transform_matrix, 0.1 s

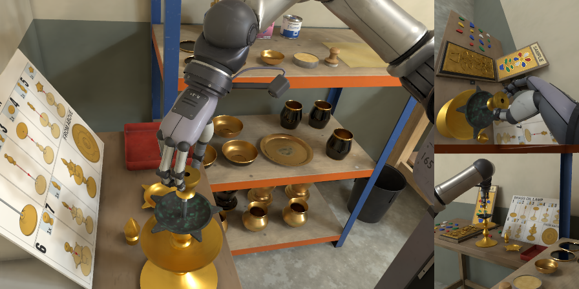R 532 38 261, 0 0 -100, 60 80 0, 29, tips 12 19 104, 20 61 105, 5 61 105, -8 36 47. Base. Camera 549 392 578, -12 -79 -60, -99 7 10
matrix: -0.803 0.596 0.001 0.532 0.596 0.803 0.003 0.038 0.001 0.003 -1.000 0.261; gripper: 0.029; thumb: 0.012 0.019 0.104; index: 0.020 0.061 0.105; middle: 0.005 0.061 0.105; ring: -0.008 0.036 0.047
base: 0.000 0.000 0.000

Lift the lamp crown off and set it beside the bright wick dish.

matrix: -0.787 0.617 0.000 0.525 0.617 0.787 0.004 0.015 0.002 0.003 -1.000 0.267; gripper: 0.014; thumb: 0.014 0.039 0.099; index: 0.019 0.050 0.103; middle: 0.005 0.052 0.102
